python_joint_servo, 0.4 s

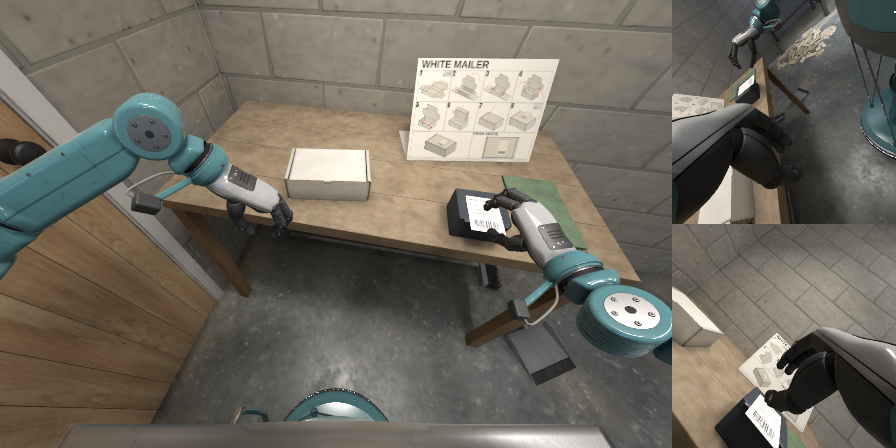R joints 71 90 -103 142 -43 -54 111, 455 -307 158, 71 3 -70, 69 12 71, 36, tips 15 22 124, 21 72 125, 4 74 125. L joints 73 47 -59 115 92 -78 -25, 428 137 160, 0 9 -100, -6 99 9, 31, tips 15 -24 124, 21 -70 126, 4 -70 125. Torso joints 270. Base. Head 0 52. Camera 158 0 519, 62 0 -78, 0 -100 0
right.servo_j([1.243, 1.566, -1.801, 2.471, -0.745, -0.940, 1.932])
right.gripper.move(0.036)
right.move_thumb(0.015, 0.022, 0.124)
right.move_index(0.021, 0.072, 0.125)
right.move_middle(0.004, 0.074, 0.125)
left.servo_j([1.277, 0.826, -1.026, 2.007, 1.602, -1.361, -0.431])
left.gripper.move(0.031)
left.move_thumb(0.015, -0.024, 0.124)
left.move_index(0.021, -0.070, 0.126)
left.move_middle(0.004, -0.070, 0.125)
torso.move(0.270)
base.move(0.000, 0.000, 0.000)
head.move(0.000, 0.899)

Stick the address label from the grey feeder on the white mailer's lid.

right.servo_j([1.062, 1.416, -1.918, 2.463, -1.012, -1.478, 2.025])
right.gripper.move(0.029)
right.move_thumb(0.015, 0.025, 0.124)
right.move_index(0.021, 0.069, 0.126)
right.move_middle(0.004, 0.072, 0.125)
head.move(0.002, 0.898)
